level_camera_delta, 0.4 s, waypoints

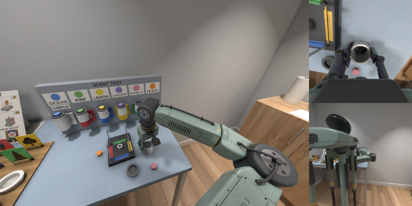R -36 461 347, -5 99 9, 85 0 53, 51. Base. Camera 499, 0 51 86, 100 0 0

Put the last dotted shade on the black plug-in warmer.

R518386594500514500498 B500500500
